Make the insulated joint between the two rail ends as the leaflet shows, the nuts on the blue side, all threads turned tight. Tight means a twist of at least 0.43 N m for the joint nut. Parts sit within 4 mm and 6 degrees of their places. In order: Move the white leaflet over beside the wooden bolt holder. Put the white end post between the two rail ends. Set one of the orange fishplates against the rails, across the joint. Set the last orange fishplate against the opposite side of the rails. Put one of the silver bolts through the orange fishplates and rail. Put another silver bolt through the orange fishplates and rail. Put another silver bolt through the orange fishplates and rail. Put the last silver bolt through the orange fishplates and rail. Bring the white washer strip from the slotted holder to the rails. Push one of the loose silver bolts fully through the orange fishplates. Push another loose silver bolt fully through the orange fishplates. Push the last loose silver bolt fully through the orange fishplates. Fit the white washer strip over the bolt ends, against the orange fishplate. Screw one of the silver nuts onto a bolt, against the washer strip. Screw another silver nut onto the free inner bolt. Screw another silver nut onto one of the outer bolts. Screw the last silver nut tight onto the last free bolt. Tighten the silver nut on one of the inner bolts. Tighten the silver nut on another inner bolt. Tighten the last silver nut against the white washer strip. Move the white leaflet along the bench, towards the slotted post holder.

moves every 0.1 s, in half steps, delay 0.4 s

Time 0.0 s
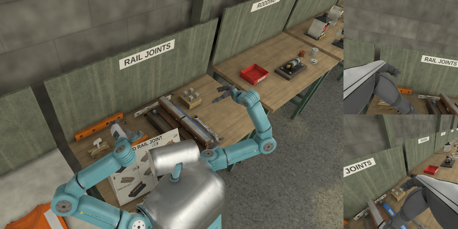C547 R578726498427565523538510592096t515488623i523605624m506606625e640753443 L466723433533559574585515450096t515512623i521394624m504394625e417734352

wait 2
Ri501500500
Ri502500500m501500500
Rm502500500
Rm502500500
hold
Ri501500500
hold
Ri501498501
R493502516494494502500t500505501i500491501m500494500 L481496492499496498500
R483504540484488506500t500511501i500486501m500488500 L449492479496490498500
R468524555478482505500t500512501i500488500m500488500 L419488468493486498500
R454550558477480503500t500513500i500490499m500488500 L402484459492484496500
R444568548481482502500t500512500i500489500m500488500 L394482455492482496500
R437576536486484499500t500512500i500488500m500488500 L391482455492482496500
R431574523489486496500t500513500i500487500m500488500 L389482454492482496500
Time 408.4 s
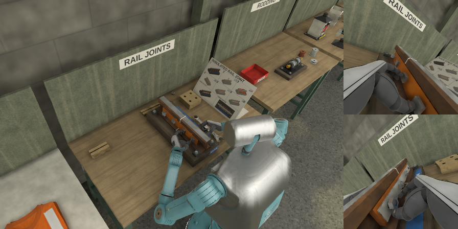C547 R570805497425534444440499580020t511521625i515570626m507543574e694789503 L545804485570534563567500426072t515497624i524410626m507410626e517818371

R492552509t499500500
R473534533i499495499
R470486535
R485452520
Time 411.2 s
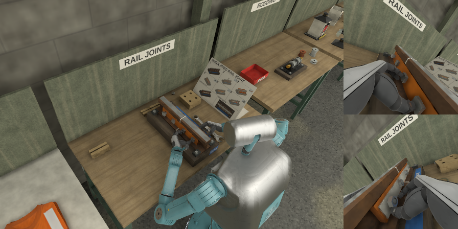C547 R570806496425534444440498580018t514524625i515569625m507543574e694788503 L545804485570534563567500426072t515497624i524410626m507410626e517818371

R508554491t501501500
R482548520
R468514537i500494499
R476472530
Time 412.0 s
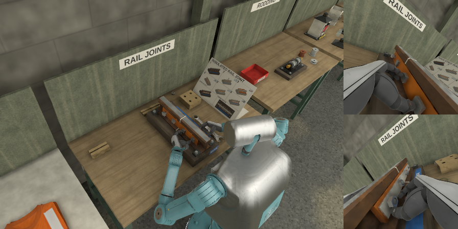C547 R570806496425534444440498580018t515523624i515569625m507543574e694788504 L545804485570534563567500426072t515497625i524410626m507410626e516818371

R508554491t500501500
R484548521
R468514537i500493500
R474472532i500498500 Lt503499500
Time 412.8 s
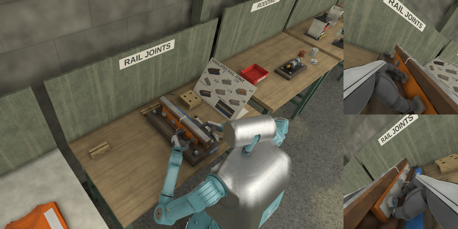C547 R570806496425534444440498580018t514524624i515569626m507543574e694788503 L545804485570534563567500426072t515497625i524410626m507410626e516818371

R508554491t501501500
R484548521t499500500
R468520537t499499500i500494499
R474502532i500498500
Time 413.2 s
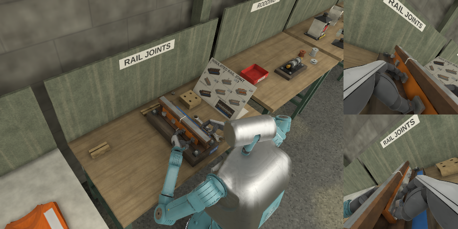C547 R574800492425534444440498580017t516524624i515569625m507543574e696783504 L545804485570534563567500426071t515496624i524410626m507410626e517818371

hold
hold
hold
R500470500t501502500
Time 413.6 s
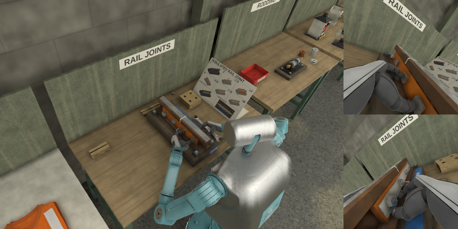C547 R570807496425534444440498580017t515524624i515569625m507543574e694787504 L545804485570534563567500426072t515497624i524410626m507410626e517818371

R503444497
R519450479t503504500
R532482463t506509499
R527530470t502504499
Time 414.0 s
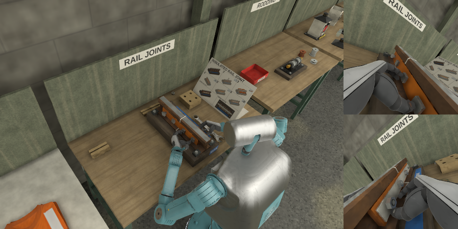C547 R569807497425534444440499580019t514523625i515569626m507543574e693787505 L545804485570534563567500426072t515497624i524410626m507410626e517818371

R508554491t501501500
R484548521t499499500e481520505
R468516537e465502526
R474472532
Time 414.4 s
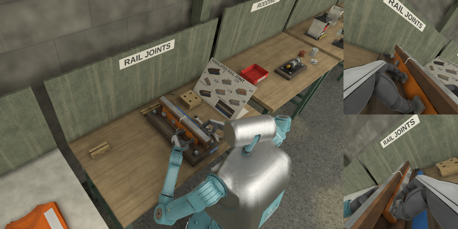C547 R574800492425534444440498580016t515525624i515569626m507543574e696783504 L545804485570534563567500426071t515496624i524410626m507410626e517818371

R494446508t500499500
R518454480t504503500
R533484465t507508500
R527528470t503504500
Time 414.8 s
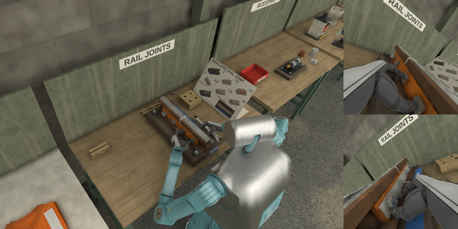C547 R570806496425534444440498580017t514524624i515569626m507543574e694787504 L545804485570534563567500426072t515497624i524410626m507410626e517818371

R508554491t501501500
R484548521t499500500
R468516537t499499500
R476472530
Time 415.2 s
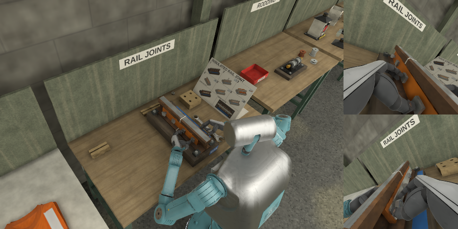C547 R574800492425534444440498580017t515524625i515570626m507543574e696782505 L545804485570534563567500426071t515496624i524410626m507410626e517818371

R494446508
R518452480
R532484463t506508499e530482486 Lt503498501
R526530471
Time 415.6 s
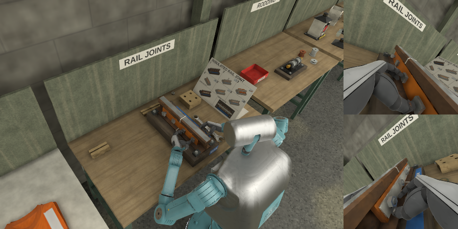C547 R570806496425534444440498580018t514524625i515569626m507543574e694786504 L545804485570534563567500426072t515497624i524410626m507410626e517818371

R508554491t501501500
R485548520
R468516537t499499500
R474472532
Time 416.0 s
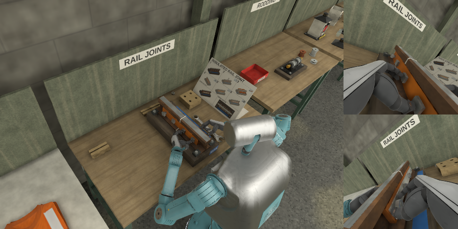C547 R574800492425534444440498580017t515524624i515570626m507543574e696782505 L545804485570534563567500426071t515496624i524410626m507410626e517818371

R495446509
R519452482 Lt502499500
R532482463t507508500
R526530468t503504500
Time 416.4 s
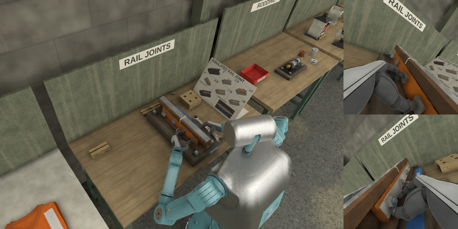C547 R570806496425534444440498580018t515523624i515569626m507543574e693786505 L545804485570534563567500426072t515496625i524410626m507410626e516818371

R508554491t501501500
R484548521
R468516537
R474472532
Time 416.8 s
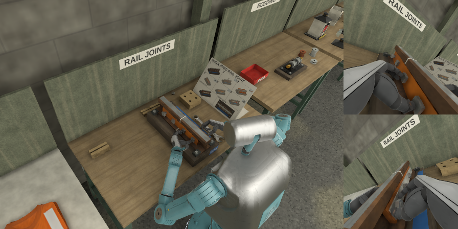C547 R573800492425534444440498580017t515524624i515570626m507543574e696781505 L545804485570534563567500426071t515496625i524410626m507410626e516818371

R493448511
R509468492e507478505 Lt503499500
R517502483t508510500e514496491
R513518487t506510499
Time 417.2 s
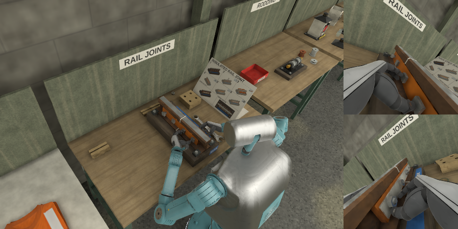C547 R570806496425534444440498580019t514523624i515569626m507543574e693786505 L545804485570534563567500426072t515496625i524410626m507410626e517818371

Lt503500500
Rt500501500 Lt503500500
Rt499499500
Rt498498500
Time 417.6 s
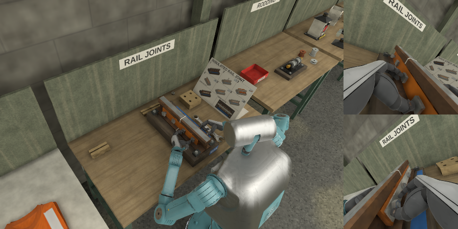C547 R571803494425534444440498580018t515523625i515569626m507543574e694782506 L545804485570534563567500426071t515496624i524410626m507410626e517818371

hold
Lt503500500
R502500499501500502500t500497500i500502500
R502500499509500508500t500497500i500503500
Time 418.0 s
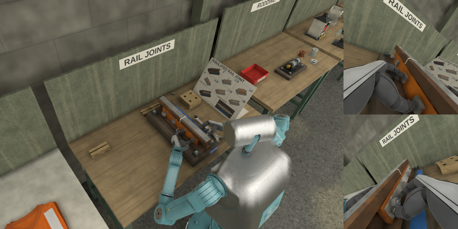C547 R572803494425534444440498580016t516525624i515569626m507543574e694783506 L545804485570534563567500426071t515496624i524410626m507410626e517818371

R500502497516500513500
R502502499517500514500
R500500500514500514500 Lt503500500
R500500500509500508500
hold
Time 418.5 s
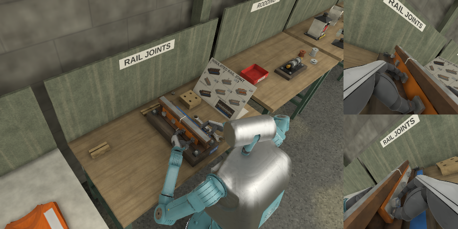C547 R572803494424534445440495580019t515523624i515571626m507543574e695784505 L545804485570534563567500426071t515496624i524410626m507410626e517818371

hold
hold
Lt503500501
R499500498
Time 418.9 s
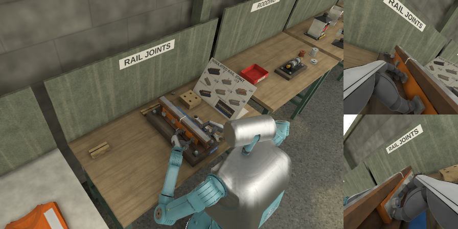C547 R572803494421533448441482578021t515522624i515572626m507543574e696790500 L545804485570534563567500426072t515496624i524410626m507410626e517818371

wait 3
Rt501505500i500494500
R499500498497502500500
Ri500494500
Rt501504500i500494500
R499498498499500498500t501504500i500494500
Rt501504500i500494500 Lt503500500
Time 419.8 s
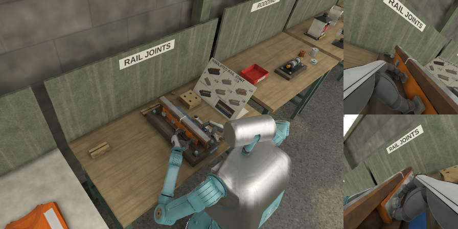C547 R571803494421533448441481578019t515523624i515570626m507543574e696790501 L545804485570534563567500426071t515496625i524410626m507410626e516818371

R497500500499500498500t501505500i500499499
R499500498495500497500t501505499i501493498
R497500500485500489500t503517495i503482493m500500498
R497500500475500479500t504527490i505471488m500500497
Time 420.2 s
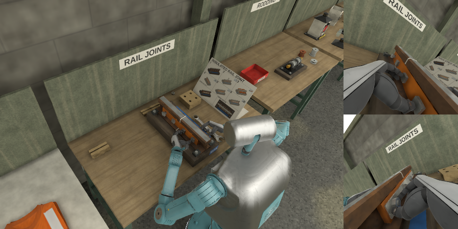C547 R571803494421533448441483579012t514526624i515564626m507543574e696790501 L545804485570534563567500426072t515496625i524410626m507410626e516818371

R498500501471500474500t505530488i506469486m500500497 Lt503500500
R498500501470500473500t506527490i505473488m500500497
R498500501468500474500t506524492i504476490m500500497
R498500501468500474500t505516495i502484494m500500497
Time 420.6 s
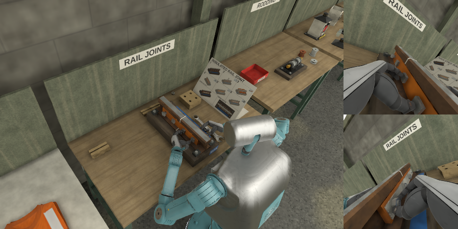C547 R571803494423533445440492580009t513528624i515561625m507543573e695787503 L545804485570534563567500426072t515496625i524410626m507410626e516818371

R498500501470500473500t506515496i503485495m500500497 Lt503500500
R500500500471500474500t506519495i503482494m500500497
R500500500478500482500t507522493i504480492m500500497
R500500500485500489500t507525491i504476490m500500497
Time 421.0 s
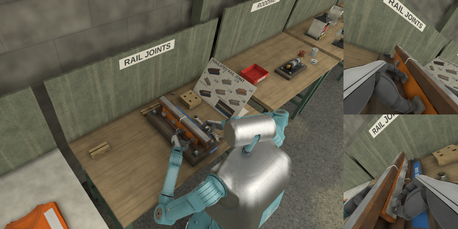C547 R571803494429534438441521578009t512528624i515560625m507543570e692777510 L545804485570534563567500426072t515497624i524410626m507410626e517818371

R500500500490500490500t507528490i504473488m500500497 Lt503499500
R500498500490500490500t507526491i503475489m500501498
R500500500490500490500t508527490i504474488m500501498
R500500500488500492500t508526490i502475489
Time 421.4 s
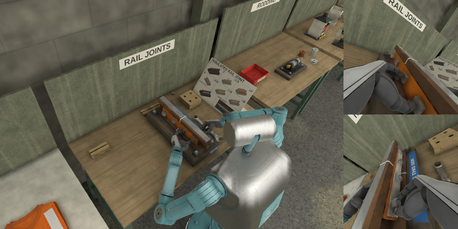C547 R571803494434533432446544572009t512528624i517561625m507543566e689774513 L545804485570534563567500426072t515497624i524410626m507410626e517818371

R500500500480500485500t509528490i504474489m500501499
R500500500474498478500t510530488i505472487 Li499501499
R498498501470498476500t509530488i503471486e475494513
R500500500470500476500t510530488
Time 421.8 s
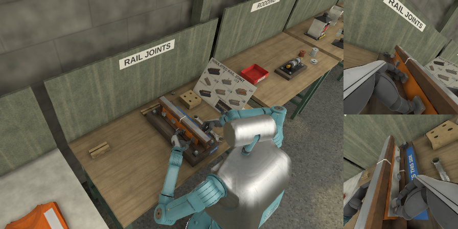C547 R571803494436532430450552569009t512528624i516560625m507544563e687773514 L545804485570534563567500426072t515497624i524410626m507410626e517818371

R500500500482500484500i506472487 Lt503498501
hold
R502498499
hold
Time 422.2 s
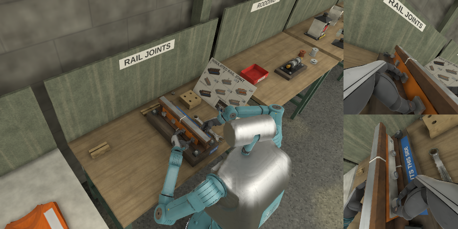C547 R571804494441527424459571557009t511529624i516561625m507545562e684773516 L545804485570534563567500426072t515497624i523411625m507410626e517818371

Rt510523492i504478491
Rt503508498i501492498 Lt502498500
Rt500499500i500501500
Rt500499500i500501500
Rt501498500i500501500
Rt501497500i500501500
Rt501495500i500505499m500500502
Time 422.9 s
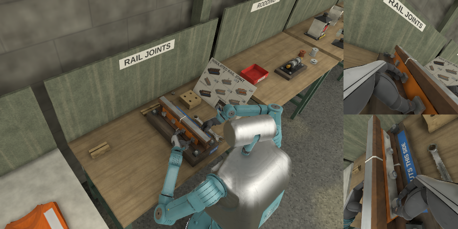C547 R571804494442526422462576553010t510528624i515561625m507545562e682773517 L545804485570534563567500426071t515497625i523411625m507410626e517818371

Rt503494500i500509499
Ri500510499m500498507
Rt503498500i500505500m499498508
Rm499499508
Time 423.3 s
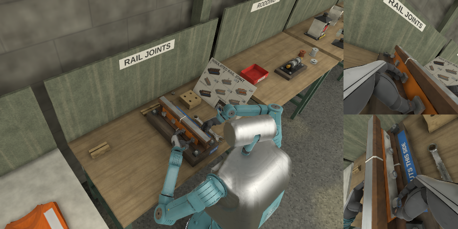C547 R571803494442526422462576553014t511526624i515565626m507545562e682773517 L545804485570534563567500426071t515496624i523411625m507410626e517818371

Ri500499501m499500505
Rt501500501
Rm500500502
hold
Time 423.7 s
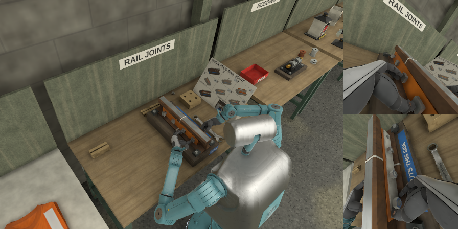C547 R571803494443525422462576553023t514521624i515574625m506543570e682773517 L545804485570534563567500426071t515496624i523411625m507410626e517818371

hold
R501500502501500502500
R501502502513502515500
R503502500525504531500
R504500499538504544500
R503500497543504550500
R503500495542502551500
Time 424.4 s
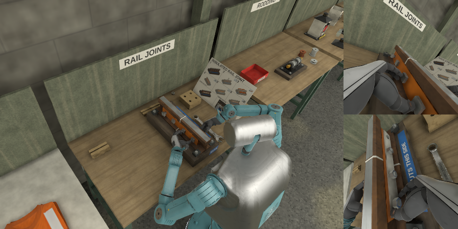C547 R571803494442526422462576553022t515521625i515573626m506543574e682773517 L545804485570534563567500426071t515496624i523411625m507410626e517818371

R503500495539502548500t500501499e530548465
R502500496538502546500
R500502497537504545500
R502502499536504540500t499500500
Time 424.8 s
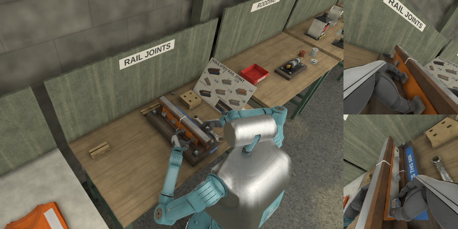C547 R571804494433527431446547570023t515521625i515573626m506543574e689773513 L545804485570534563567500426071t515496624i523411625m507410626e517818371

R500504500531506534500
R500504500523506528500
R498504501513504515500t499499501
R498502501
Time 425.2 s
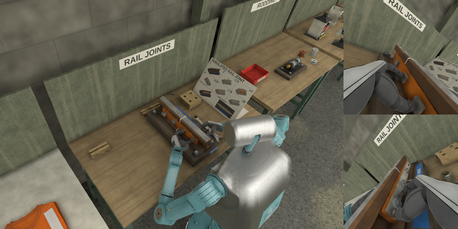C547 R571803494424521438438505578021t516522624i515573626m506543574e695786504 L545804485570534563567500426071t515496624i523411625m507410626e516818371

hold
hold
R498502501500500500500t500503500i500495500
R497502503501500502500t500505500i500494500
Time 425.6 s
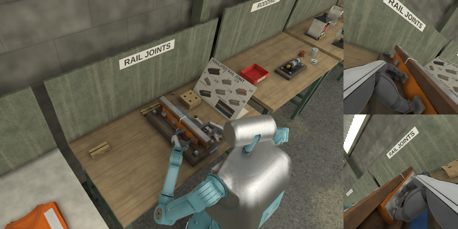C547 R572803494419516444441480578021t515522624i515573626m506543574e696798494 L545804485570534563567500426071t515496624i523411625m507410626e516818371

R497502503t500505500i500494500
Rt500505500i500493500
Rt500505500i500493500
Rt500501500i500493500
hold
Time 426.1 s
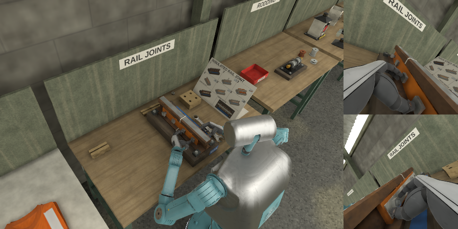C547 R572804494419516443441479578018t515524625i515570626m506543574e696798494 L545804485570534563567500426071t515496624i523411625m507410626e517818371

Rt501514496i502486495m500500499
Rt503528490i505474489m500500497
Rt504533487i506470485
Rt504528490i505474489m500500497
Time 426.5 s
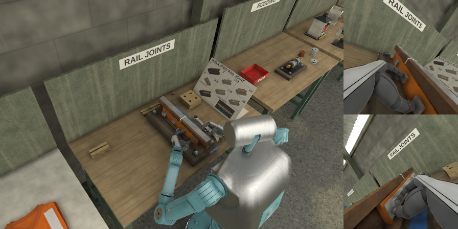C547 R572804494419516443441478578012t515526625i515564626m506543574e696798494 L545804485570534563567500426071t515496624i523411625m507410626e517818371

Rt505531488i506471486m500500497
Rt505534486i506469484m500500497
Rt505536484i507467483m500500497
Rm500500497
Rt505533486i506470485m500500497
Rt504527490i505475489m500500497
Rt505530488i506472487m500500497
Rt505534485i506469484m500500497
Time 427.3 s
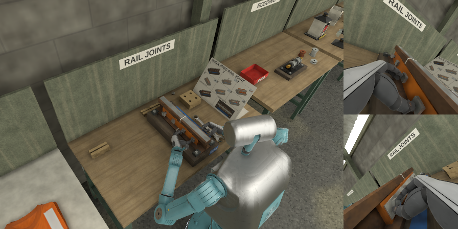C547 R571804494419516444441478578009t514528624i516561625m506544568e695798494 L545804485570534563567500426071t515496624i523411625m507410626e517818371

Rt506536484i507467483m500501498
R500500500499500498500m500501498
R498500501488500492500 Lt503499501
R498500501478500482500
R498500501473500476500
R498502501471500474500 Lt503499500
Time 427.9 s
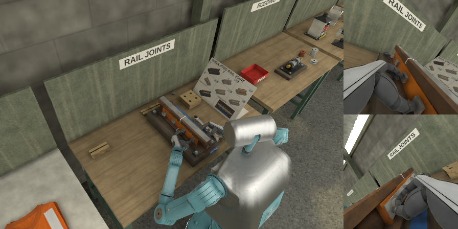C547 R571804494419516444441478578009t514528624i516561625m506544564e695798494 L545804485570534563567500426071t515496624i523411625m507410626e517818371

R498502501473500476500
R501502502474500478500
R501504502474500478500t514536485i506469484 Lt503500500
R501504502475500479500
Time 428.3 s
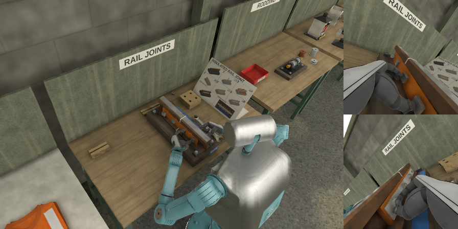C547 R571803494421517441440495580009t511528624i516561625m506545563e695793498 L545804485570534563567500426071t515496625i523411625m507410626e516818371

R503504500478500479500
R503504500479500481500
R503504500482498484500t517536484e492468519 Lt503499500
R503504500483498486500
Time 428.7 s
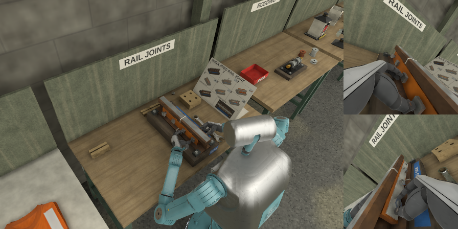C547 R571803494423517438441519579009t507528624i516560625m506545563e694785505 L545804485570534563567500426071t515496625i523411625m507410626e517818371

R503502500488500489500
R503502497494500492500t519537484
R503502497495498494500
R503502497493498495500
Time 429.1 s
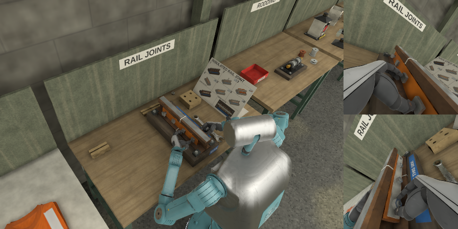C547 R571803494425517436445537575009t507528624i517560625m506545563e692779509 L545804485570534563567500426071t515497625i523411625m507410626e517818371

R503502497493500495500t520537483i505470485 Lt502499500
hold
R503502497495498497500
Rt522537483i505470485
